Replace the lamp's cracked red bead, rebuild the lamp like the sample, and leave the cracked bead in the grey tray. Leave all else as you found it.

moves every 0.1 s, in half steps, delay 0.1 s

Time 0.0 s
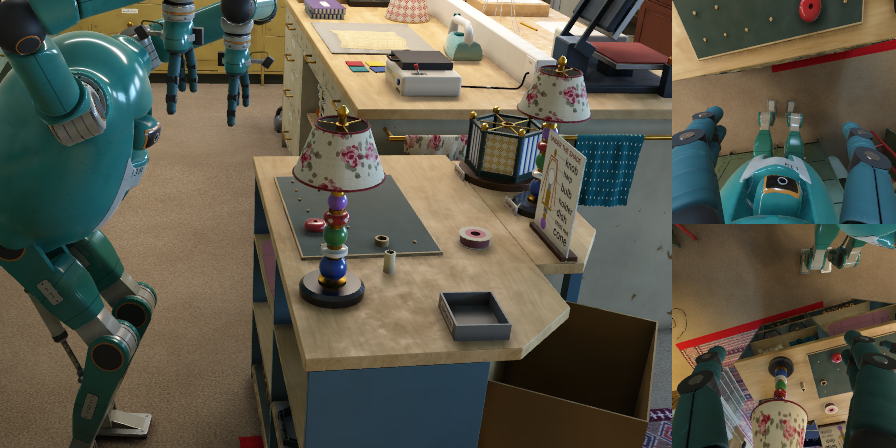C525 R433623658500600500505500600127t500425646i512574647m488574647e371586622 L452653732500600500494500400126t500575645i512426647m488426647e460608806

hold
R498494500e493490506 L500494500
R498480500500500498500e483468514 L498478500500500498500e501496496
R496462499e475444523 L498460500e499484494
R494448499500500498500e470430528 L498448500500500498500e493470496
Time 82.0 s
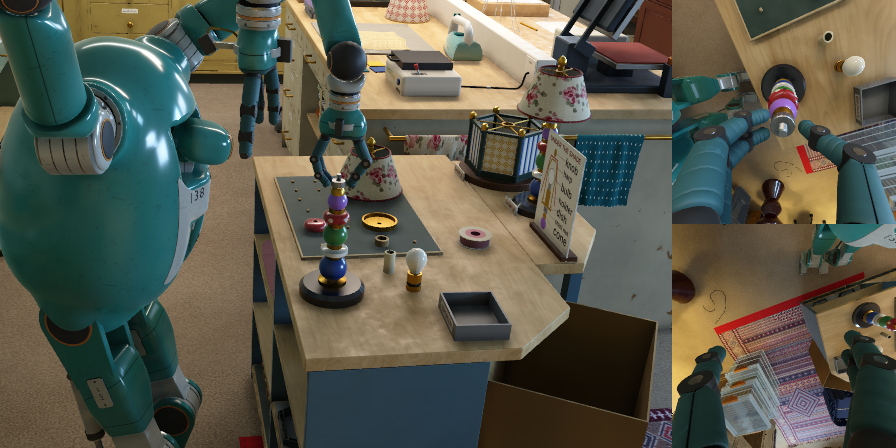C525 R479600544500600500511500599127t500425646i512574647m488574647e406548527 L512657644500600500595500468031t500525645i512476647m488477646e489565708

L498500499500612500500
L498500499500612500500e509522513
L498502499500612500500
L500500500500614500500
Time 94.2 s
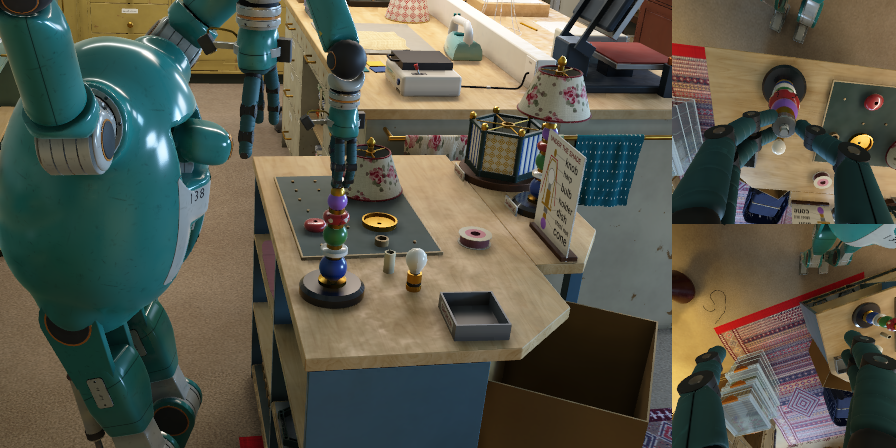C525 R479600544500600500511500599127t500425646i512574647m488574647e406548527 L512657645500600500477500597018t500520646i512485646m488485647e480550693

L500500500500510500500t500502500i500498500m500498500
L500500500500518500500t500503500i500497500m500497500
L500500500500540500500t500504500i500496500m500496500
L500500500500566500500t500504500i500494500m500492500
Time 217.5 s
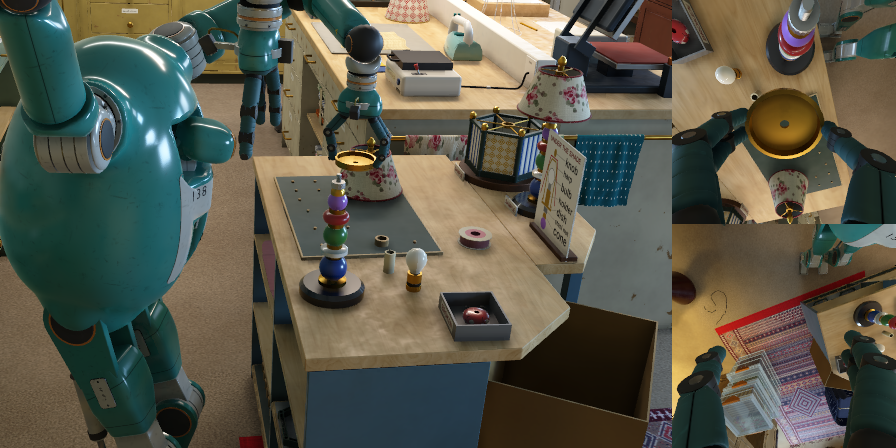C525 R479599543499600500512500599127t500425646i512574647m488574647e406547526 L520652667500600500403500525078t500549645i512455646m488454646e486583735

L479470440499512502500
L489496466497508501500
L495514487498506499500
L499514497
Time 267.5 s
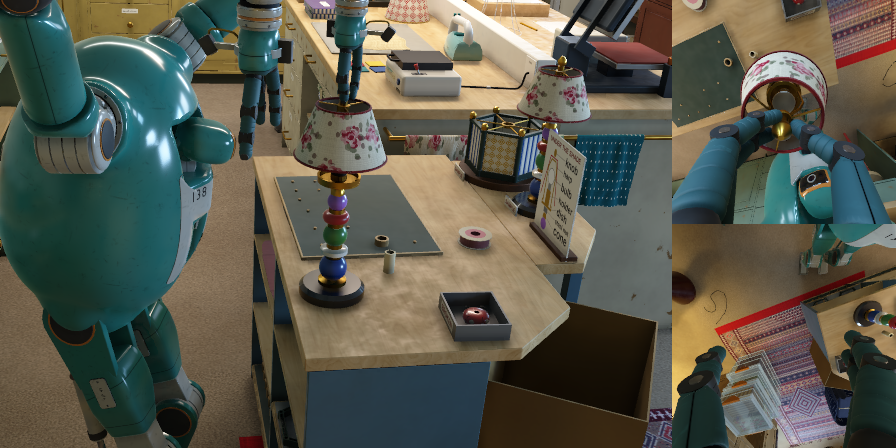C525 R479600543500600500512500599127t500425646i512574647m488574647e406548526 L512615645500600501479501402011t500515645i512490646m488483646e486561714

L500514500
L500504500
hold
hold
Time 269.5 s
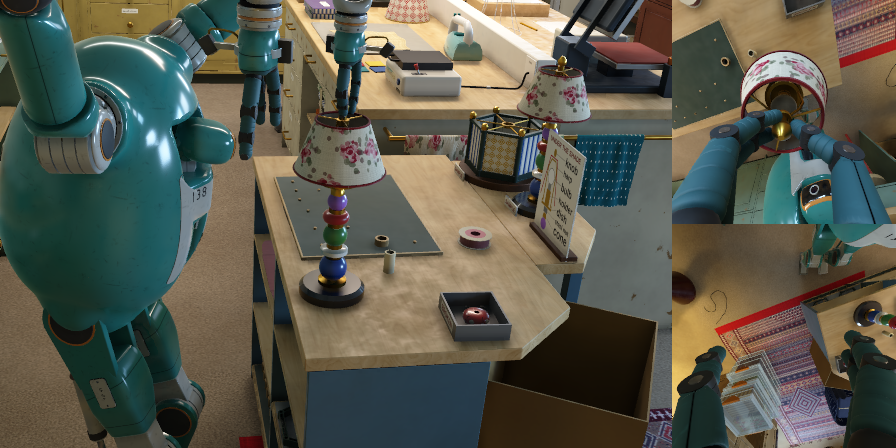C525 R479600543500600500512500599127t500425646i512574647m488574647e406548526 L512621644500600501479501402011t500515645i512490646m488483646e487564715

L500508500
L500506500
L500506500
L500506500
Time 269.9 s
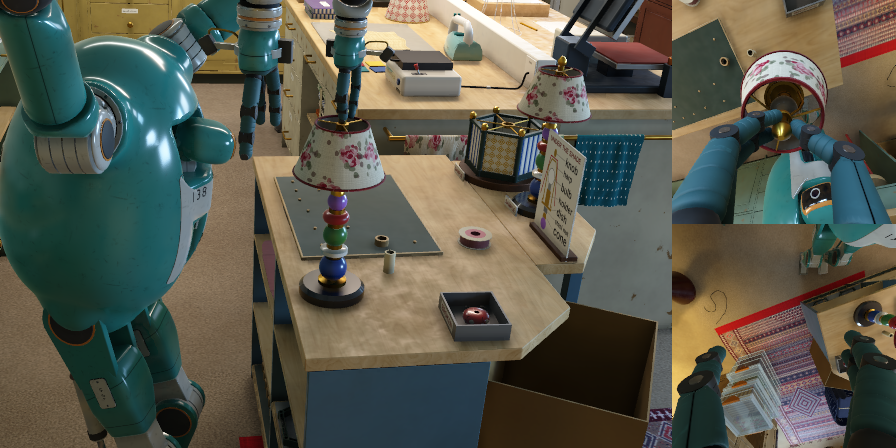C525 R479600543500600500512500599127t500425646i512574647m488574647e406548526 L512623644499600501479501402011t500515645i512490646m488483646e488564715

L500498500
hold
hold
hold
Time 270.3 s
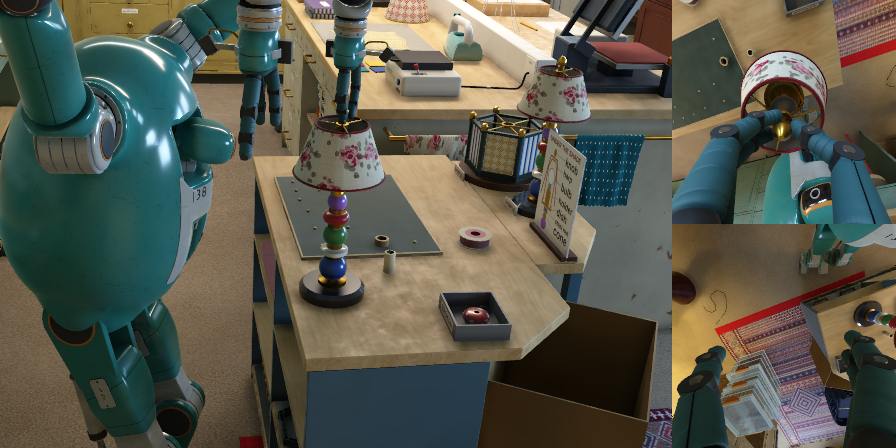C525 R479600543499600500512500599127t500425646i512574647m488574647e406548526 L512623644499600501479501402011t500515645i512490646m488483646e488564715

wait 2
L500500500t500492497i500505498m500508497
Lt500498499i500502499m500502499
Lt500501500i500499500m500499500
Lt500502500i500498500m500498500
Lt500503500i500497500m500497500
Lt500504500i500494500m500496500
Lt500508500i500485500m500491500
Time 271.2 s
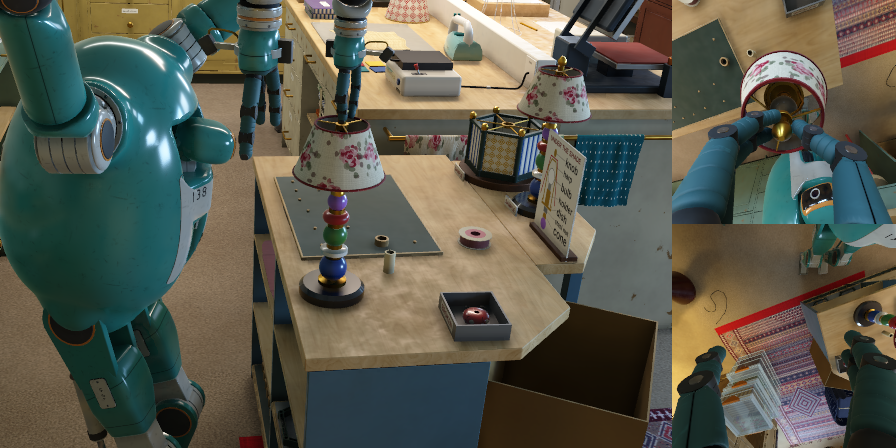C525 R479600543500600500512500599127t500425646i512574647m488574647e406548526 L512623644500600501479501402016t500518646i512488646m488481646e488564715

Lt500507500i500488500m500494500
Lm500498500
hold
L500498500t500505500i500495500m500496500
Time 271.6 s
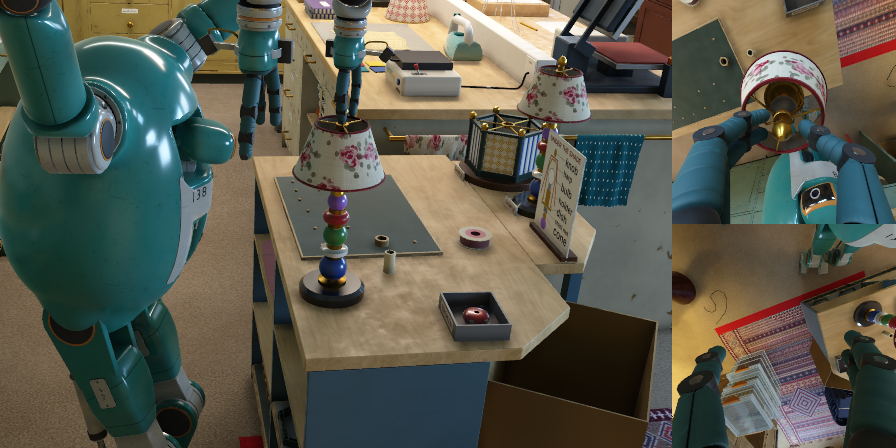C525 R479600543500600500512500599127t500425646i512574647m488574647e406548526 L512623644499600501479501402033t500525646i512476646m488474646e488564715

L500488500t500513500i500487500m500487500
L500476500
L500464500t500509500
L497454501
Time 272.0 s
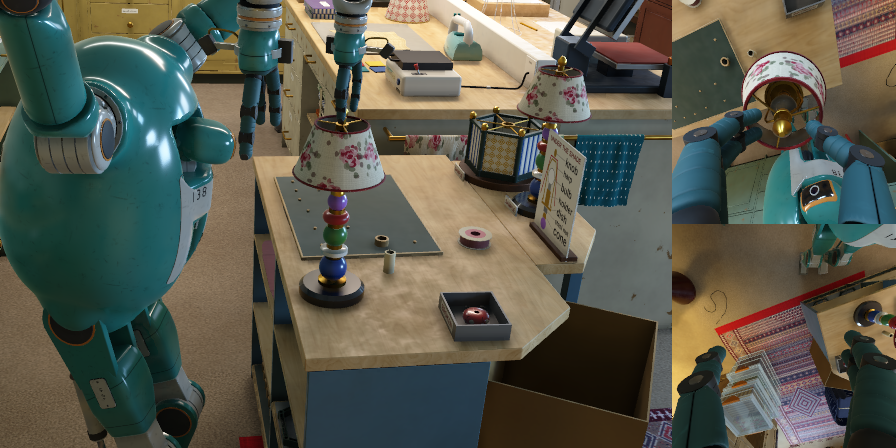C525 R479600543500600500512500599127t500425646i512574647m488574647e406548526 L512619645500600501479501402056t500537646i512464646m488464646e487563715

L489452506
L477458512
L457474522
L437488533e467490544
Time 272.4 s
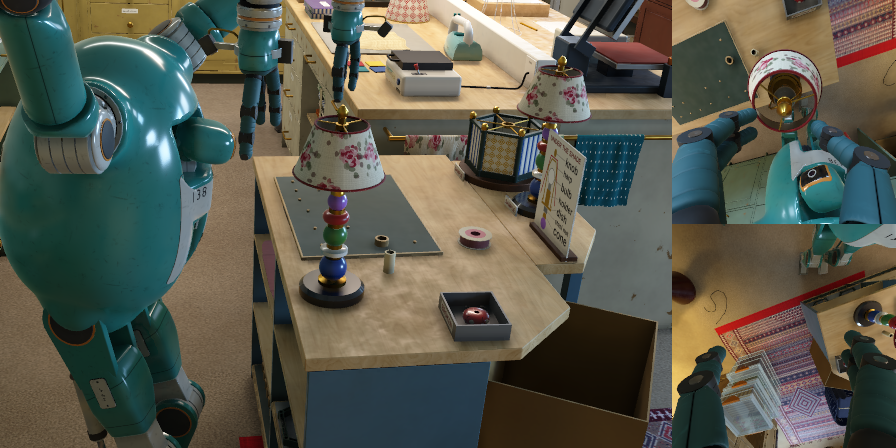C525 R479600543500600500512500599127t500425646i512574647m488574647e406548526 L510611646500600501479501402060t500539646i512462646m488462646e484560715

L425496538500500500500e461492551
L425498538e460492550
L426502537
L431502535
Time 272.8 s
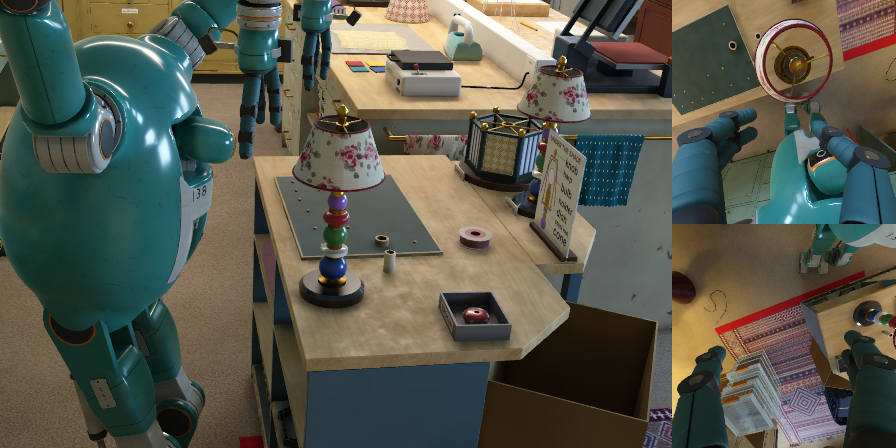C525 R479599543500600500512500599127t500425646i512574647m488574647e406548526 L495609653500600501479501402060t500539646i512462646m488462646e476558725

L448496527
L466500517
L483500508
L497500501500500500500
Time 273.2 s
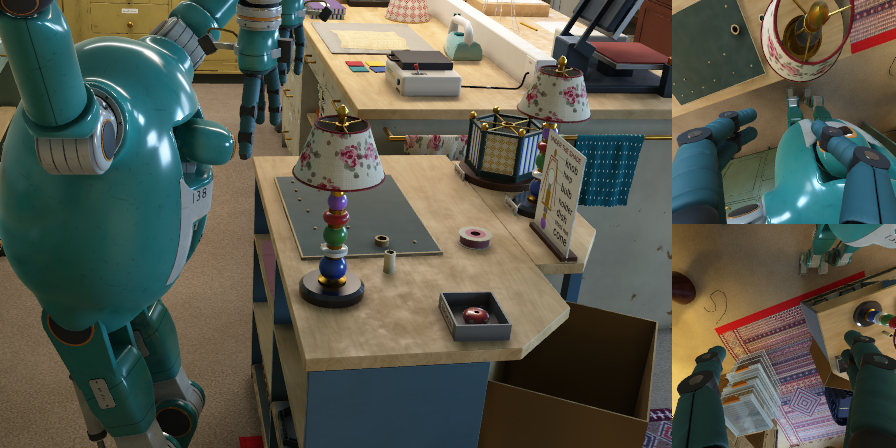C525 R479599543500600500512500599127t500425646i512574647m488574647e406548526 L483609660500600501479501402060t500539646i512462646m488462646e471559733

hold
hold
hold
hold
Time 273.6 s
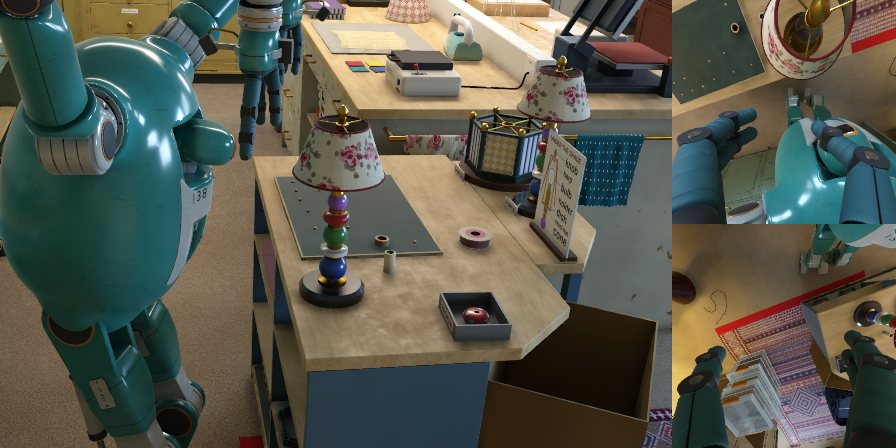C525 R479600543499600500512500599127t500425646i512574647m488574647e406548526 L483609660500600501479501402060t500539646i512462646m488462646e471559733

hold
hold
hold
hold
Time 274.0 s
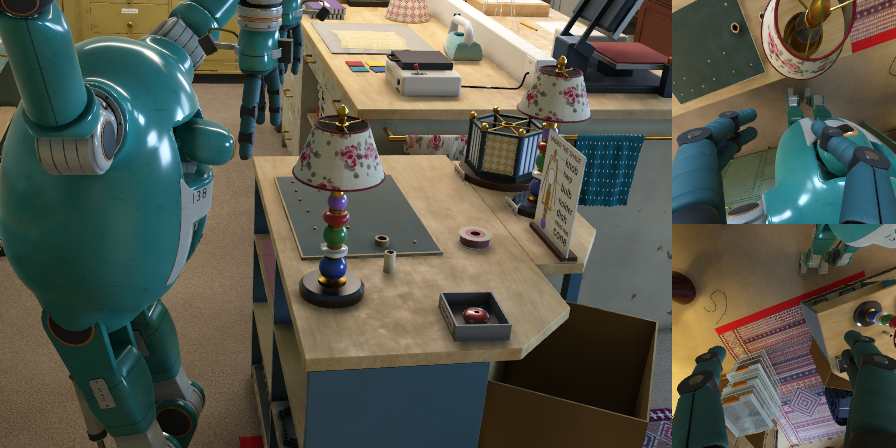C525 R479600543500600500512500599127t500425646i512574647m488574647e406548526 L483609660500600501479501402060t500539646i512462646m488462646e471559733

hold
hold
hold
hold
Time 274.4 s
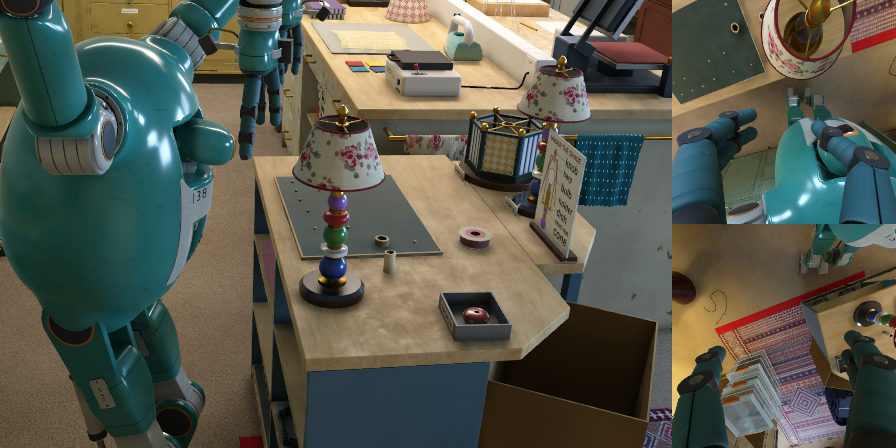C525 R479600543500600500512500599127t500425646i512574647m488574647e406548526 L483609660500600501479501402060t500539646i512462646m488462646e471559733

done
